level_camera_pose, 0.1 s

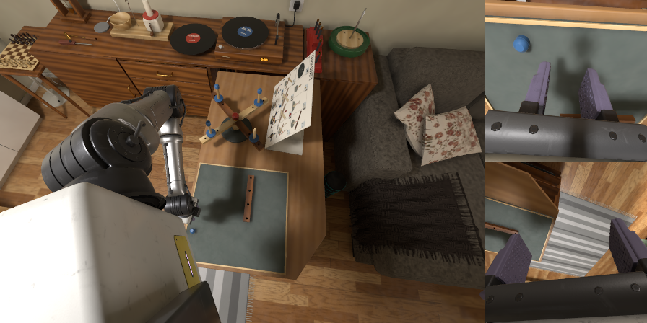R 455 393 -130, 0 100 0, 41 0 -91, 94. L -206 807 110, 0 100 0, 24 0 97, 37. Base. Head 66 68. Camera 908, 0 92 38, 100 0 0
R614598218500600500541500409094 L449702277500600500524500597037 B500500500 E500500

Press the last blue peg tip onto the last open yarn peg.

R614599218 L447707266500600500516500599037 E499500
